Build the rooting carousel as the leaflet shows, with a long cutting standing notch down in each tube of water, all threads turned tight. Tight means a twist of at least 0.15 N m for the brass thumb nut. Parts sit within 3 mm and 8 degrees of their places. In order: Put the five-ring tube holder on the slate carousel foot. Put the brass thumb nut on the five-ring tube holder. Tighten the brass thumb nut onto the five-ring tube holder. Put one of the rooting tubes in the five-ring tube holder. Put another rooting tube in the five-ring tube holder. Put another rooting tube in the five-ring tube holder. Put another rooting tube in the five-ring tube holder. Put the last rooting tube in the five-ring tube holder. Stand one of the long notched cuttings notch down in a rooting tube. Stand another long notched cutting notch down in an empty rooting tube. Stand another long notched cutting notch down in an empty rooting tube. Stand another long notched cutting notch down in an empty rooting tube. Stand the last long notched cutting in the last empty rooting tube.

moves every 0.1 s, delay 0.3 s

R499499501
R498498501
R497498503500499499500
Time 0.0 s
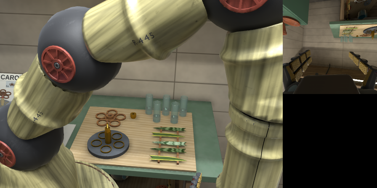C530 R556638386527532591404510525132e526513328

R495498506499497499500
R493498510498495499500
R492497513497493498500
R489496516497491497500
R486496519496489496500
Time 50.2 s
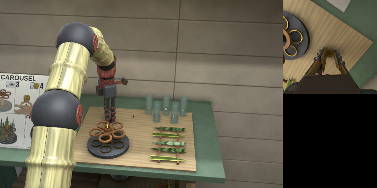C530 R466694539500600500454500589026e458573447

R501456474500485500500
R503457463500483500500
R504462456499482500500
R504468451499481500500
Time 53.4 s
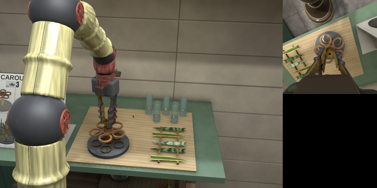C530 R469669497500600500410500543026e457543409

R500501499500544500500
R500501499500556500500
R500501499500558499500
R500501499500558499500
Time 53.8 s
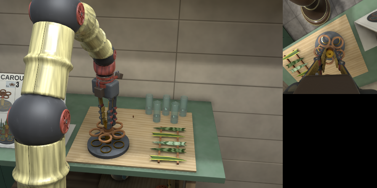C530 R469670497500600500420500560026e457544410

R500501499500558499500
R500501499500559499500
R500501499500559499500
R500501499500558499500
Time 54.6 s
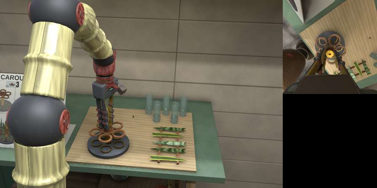C530 R469670497500600500564500576026e457544410

R500501499500559499500
R500501499500558499500
R500501499500558499500
R500501499500558499500
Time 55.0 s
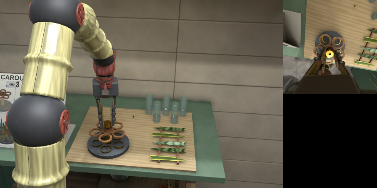C530 R469670497500600500600500504026e457544410

R500501499500559499500
R500501499499559499500
R500501499499558499500
R500501499499558499500
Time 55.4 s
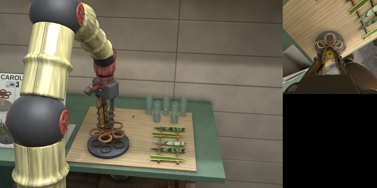C530 R469671497500600500572501430026e457544410

R500501499499558499500
R500501499499559499500
R500501499499559499500
R500501499499558500500
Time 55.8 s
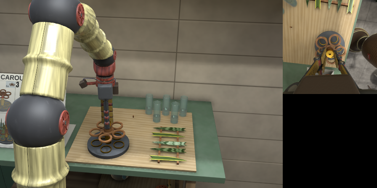C530 R469671497500600500498500400026e457544410

R500501499499558500500
R500501499499559500500
R500501499499555500500
R500501499500536500500
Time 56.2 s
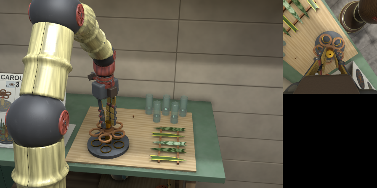C530 R469671497500600500426500433026e457544410

hold
hold
hold
R500501499500500500510
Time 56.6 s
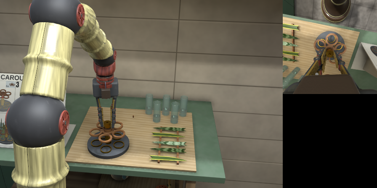C530 R469671497500600500401500489025e457545410

hold
hold
hold
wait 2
R500498498500488500500
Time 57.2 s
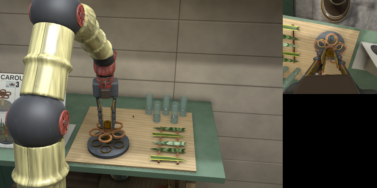C530 R469671497500600500401500489030e457545410

R500498498500466500500
R500498499500449500500
R499498499500443500500
R499498499500442501500
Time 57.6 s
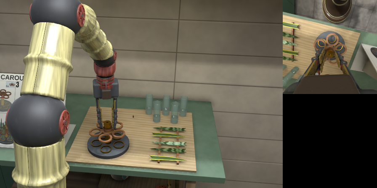C530 R469671497500600500402500478036e457545410

R499498499500442501500
R500498499500442501500
R500498498501442501500
R500498498501442501500
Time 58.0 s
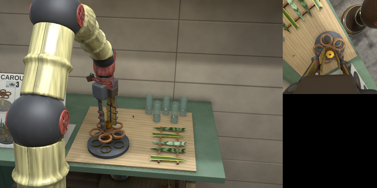C530 R469671497500600499448499414036e457545410

R500498499500442500500
R500499499500441500500
R499499499500441500500
R500498499500442501500
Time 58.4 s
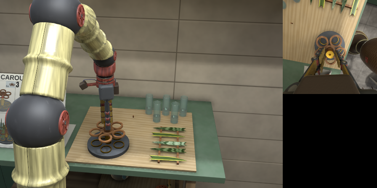C530 R469671497500600500527500404036e457545410

R500498499500442501500
R500499499500442501500
R499499498500442500500
R499498498501442500500
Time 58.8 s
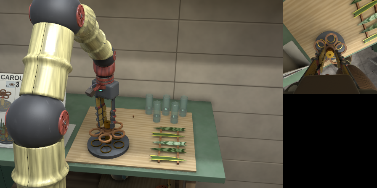C530 R469671497500600500590500455036e457545410

R499498499501442500500
R500498499500442501500
R500498499500442501500
R500498499500442500500
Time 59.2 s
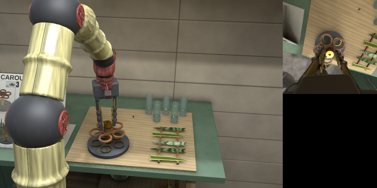C530 R469671497500600500593500536036e457545410

R500498499501442500500
R499498499500442500500
R499498499500442501500
R499499499500441501500
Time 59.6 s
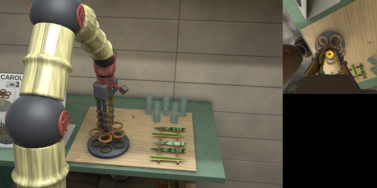C530 R469671497500600500537500593036e457545410

R500499498500442501500
R500498498501442500500
R500498499501442500500
R499498499500454500500
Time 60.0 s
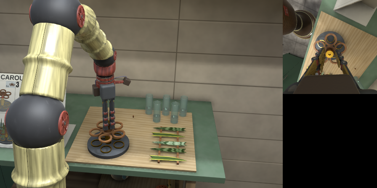C530 R469671497500600500457500590036e457545410

R499498499500476500500
hold
hold
R500498498500500501464
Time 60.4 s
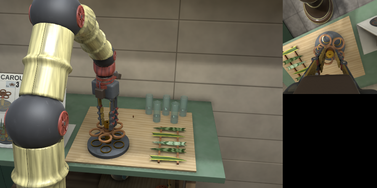C530 R469671497500600500408500540036e457545410

hold
hold
hold
hold
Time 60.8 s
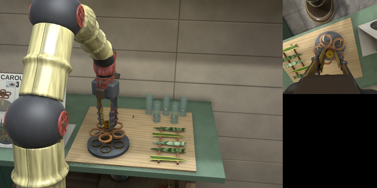C530 R469671497499600500408500538036e457545410

hold
hold
hold
hold
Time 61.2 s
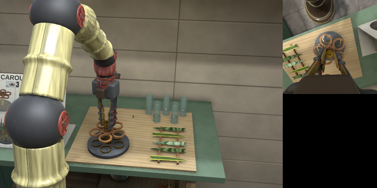C530 R469671497499600500408499538026e457545410

hold
hold
hold
R500499499500523499500
